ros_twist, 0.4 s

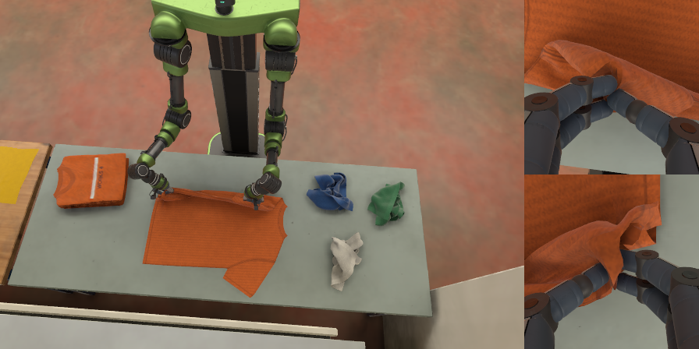R 502 -310 873, 0 0 -100, -15 -99 0, 1, tips 0 -9 143, 12 8 144, -12 9 144. L 540 142 932, -1 0 -100, 11 -99 0, 0, tips 0 5 142, 12 -4 144, -12 -5 144. Base. Camera 1137 192 2599, -40 -1 -91, -6 100 2

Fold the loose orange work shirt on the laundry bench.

right_twist: {linear: {x: 0.048, y: 0.000, z: -0.039}, angular: {x: -0.02, y: 0.01, z: 0.06}}
right_gripper: {position: 0.000}
right_thumb: {thumb_x: 0.000, thumb_y: 0.000, thumb_z: 0.000}
right_index: {index_x: 0.000, index_y: 0.000, index_z: 0.000}
right_middle: {middle_x: 0.000, middle_y: 0.000, middle_z: 0.000}
left_twist: {linear: {x: 0.110, y: -0.002, z: -0.095}, angular: {x: 0.00, y: 0.00, z: -0.22}}
left_gripper: {position: 0.000}
left_thumb: {thumb_x: 0.000, thumb_y: 0.000, thumb_z: 0.000}
left_index: {index_x: 0.000, index_y: 0.000, index_z: 0.000}
left_middle: {middle_x: 0.000, middle_y: 0.000, middle_z: 0.000}
cmd_vel: {linear: {x: 0.000, y: 0.000}, angular: {z: 0.000}}
